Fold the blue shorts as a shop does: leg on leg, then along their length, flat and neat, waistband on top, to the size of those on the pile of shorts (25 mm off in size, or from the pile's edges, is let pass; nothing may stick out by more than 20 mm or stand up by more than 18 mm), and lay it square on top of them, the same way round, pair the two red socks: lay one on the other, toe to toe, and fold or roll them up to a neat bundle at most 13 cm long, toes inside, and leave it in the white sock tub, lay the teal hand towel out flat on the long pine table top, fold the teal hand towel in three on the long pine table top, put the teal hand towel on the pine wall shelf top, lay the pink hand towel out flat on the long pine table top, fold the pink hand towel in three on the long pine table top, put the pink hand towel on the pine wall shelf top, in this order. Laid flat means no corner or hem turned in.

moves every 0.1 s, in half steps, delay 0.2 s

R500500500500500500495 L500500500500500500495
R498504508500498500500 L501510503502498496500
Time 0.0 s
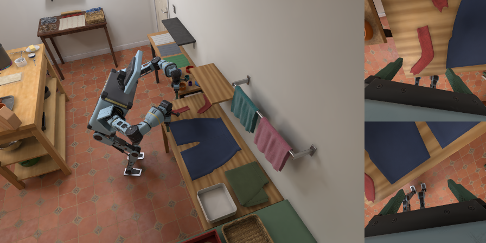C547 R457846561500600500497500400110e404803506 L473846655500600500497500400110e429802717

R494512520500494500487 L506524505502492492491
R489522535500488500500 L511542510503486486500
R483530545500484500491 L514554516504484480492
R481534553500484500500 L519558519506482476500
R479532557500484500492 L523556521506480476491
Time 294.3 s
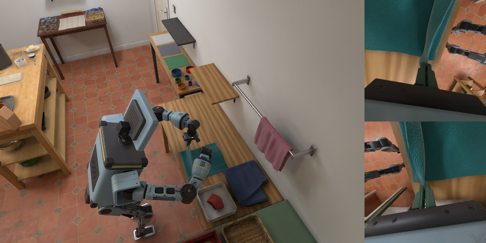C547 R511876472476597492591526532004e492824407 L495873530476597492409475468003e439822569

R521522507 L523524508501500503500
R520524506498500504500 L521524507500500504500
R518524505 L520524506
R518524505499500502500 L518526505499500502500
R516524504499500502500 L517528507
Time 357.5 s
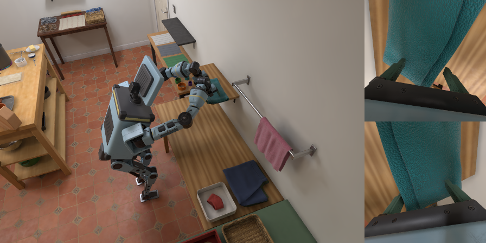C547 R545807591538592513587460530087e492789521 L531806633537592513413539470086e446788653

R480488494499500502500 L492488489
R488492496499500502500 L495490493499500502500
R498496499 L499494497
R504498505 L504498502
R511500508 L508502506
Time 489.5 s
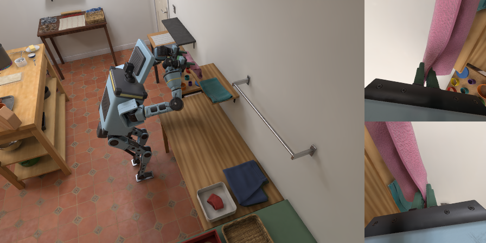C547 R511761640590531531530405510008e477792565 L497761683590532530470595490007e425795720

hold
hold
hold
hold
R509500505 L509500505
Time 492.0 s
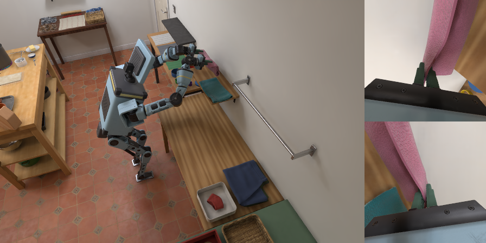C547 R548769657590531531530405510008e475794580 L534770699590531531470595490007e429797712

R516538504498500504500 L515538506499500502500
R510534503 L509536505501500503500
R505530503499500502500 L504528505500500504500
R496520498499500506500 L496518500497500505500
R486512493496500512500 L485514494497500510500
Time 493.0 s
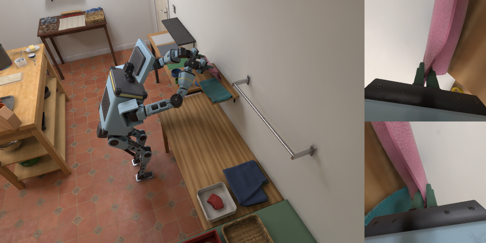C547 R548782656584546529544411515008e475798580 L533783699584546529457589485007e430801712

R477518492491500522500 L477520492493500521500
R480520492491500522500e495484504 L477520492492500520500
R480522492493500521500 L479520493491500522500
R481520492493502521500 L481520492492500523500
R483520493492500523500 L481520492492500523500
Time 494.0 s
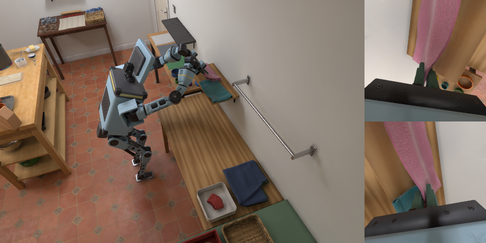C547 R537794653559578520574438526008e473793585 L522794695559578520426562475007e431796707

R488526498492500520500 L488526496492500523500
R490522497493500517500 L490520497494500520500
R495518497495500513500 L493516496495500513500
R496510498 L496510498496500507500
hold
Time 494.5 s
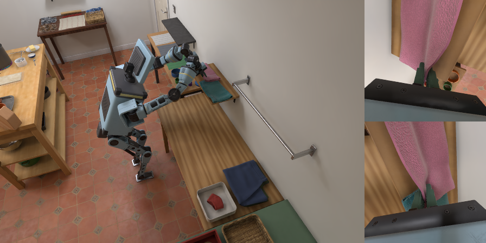C547 R534800652543589515584454529008e471790590 L519800694543589515416546471007e432793702

hold
R500500500499500502500
hold
R500500500
hold
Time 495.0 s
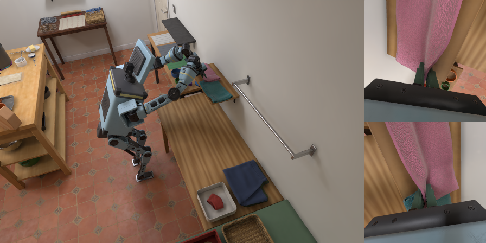C547 R534801652541590514585456529008e470790591 L519801694542590514415544471007e432793702

R501500498500500500511 L500502500499500502511
R499498497 L497500501
R497496496500500500523 L496498500502500501517
R495492497 L494494499
R490490497500500500517 L491492495500500500518
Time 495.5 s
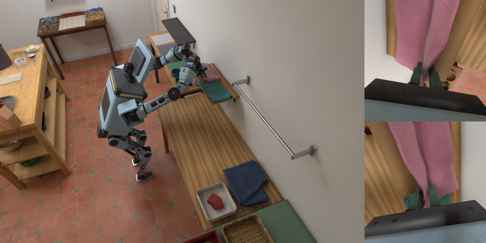C547 R534800651541590514585456529026e471790590 L519801694541590514415544471025e432793702

R487488495 L487488495
R485488494500500500516 L486488497499500502515
R485488494 L485488494
R485486494500500500512 L483486493500500500512
R482486495 L483486493
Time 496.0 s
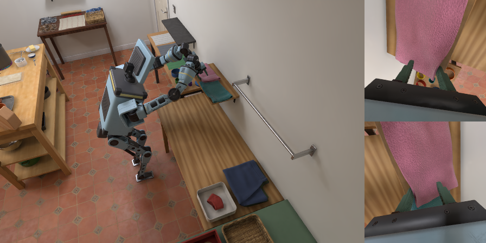C547 R530798650542590514585456529065e471790588 L515799693541590514415543471063e432793703

R480484494500500500506 L483484493500500500506
R481484492 L481484492e494494511
R480484492 L480482492e493492512
R477480492501500498500 L479480493501500498500e493492517
R477476492502500496500e503486481 L477476492502500496500e491486522
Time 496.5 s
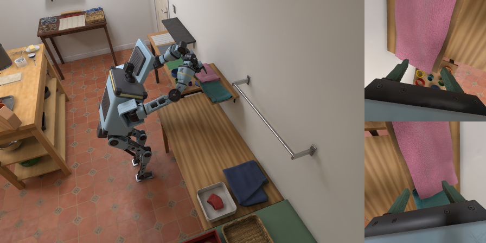C547 R525793648542590514585456529082e472790586 L510794691541590514415544471082e431792706

R479474493502500496500e501478476 L480474492500500496500e490480519
R481476492502500496503e500478482 L481476492500500496503e490480519
R488486496e501484489
L497496501
hold
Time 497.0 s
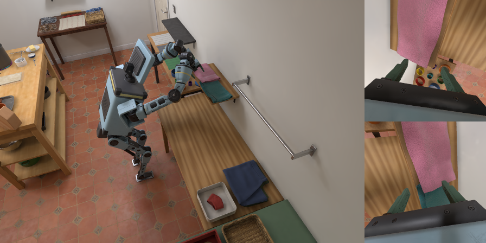C547 R520787646545588515583453529085e473786581 L505788690545588515417547471085e428788711

hold
hold
R500498500
hold
hold
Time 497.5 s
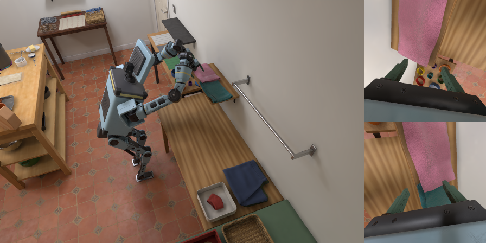C547 R520787646545588516583453529085e473786581 L505788690544588515416547471085e428788711

hold
hold
L499500497
R498500499
hold
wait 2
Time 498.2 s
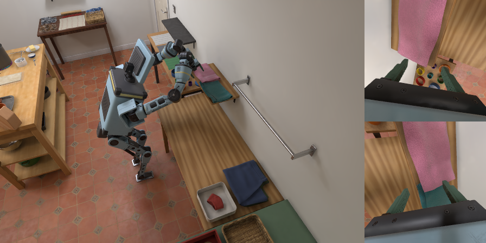C547 R520787646545588516583453529085e473786581 L505788689544588515416547471085e428788711

R487502491e505500482 L485502499e492500516
R473504479500500500503e509500462 L465504498500500500503e484500535
R459506467e511498445 L447506497501498498500e473500551
R450508462501500498503e510494433 L437506496501500498505e466498557
R445512458e506490429 L433510499e464492556
R445512458e501484430 L431510498500500500500e459484553
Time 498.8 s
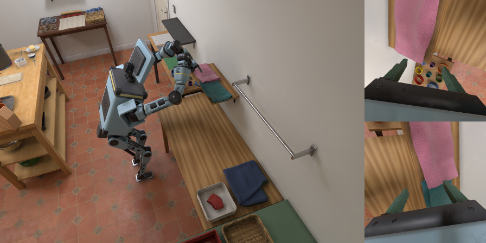C547 R512789640546588516583452528091e475785570 L495790689545588516417548471091e423788721

R445512458500500500500e495480432 L431510498e455480551
R444512460500500500505e490474434 L432510496500500500505e453474547
R443510459e487470434 L432508496e452474540
R444512457500500500500e482470436 L432510496500500500503e450472539
R445512458e479468437 L432510496e443466536
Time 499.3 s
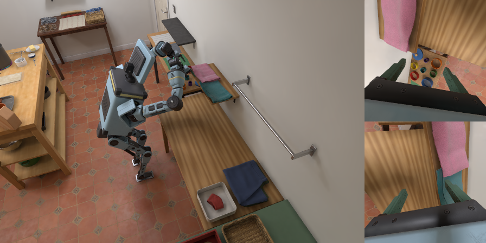C547 R498792630547587516582451528096e473779551 L478792688546587517418549472096e411783734

R449512460500498500504e480478447 L434508497498500499500e443466531
R457510466e486492461 L445506498e451470524
R468508474 L458506498500500500500e463476514
R482504486 L478504500e481486506
Le495496502
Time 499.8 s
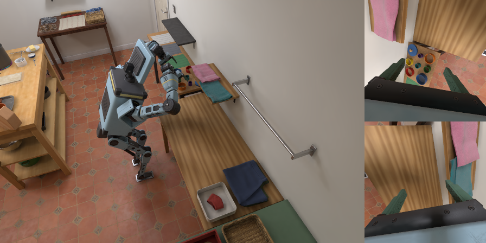C547 R485795619548586516581450529100e468775538 L461795688547587517418550471099e398774741

hold
hold
hold
hold
hold
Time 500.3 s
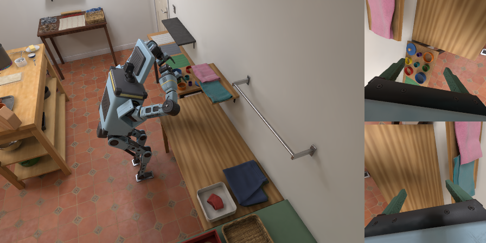C547 R483795618547587516582450529100e468775538 L459795688547587517418550472099e397774742

hold
hold
hold
hold
hold
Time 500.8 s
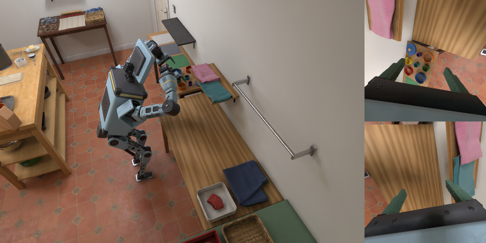C547 R483795618547587516582450529100e468775538 L459795688547587517418550472099e397774742

hold
hold
hold
hold
hold
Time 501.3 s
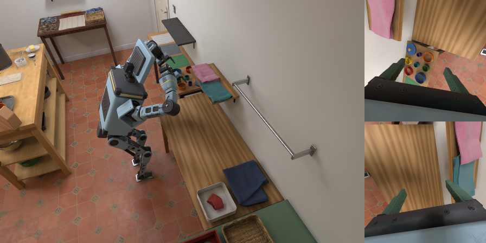C547 R483795618547587516582450529100e468775538 L459795688547587517418550472099e397774742

done
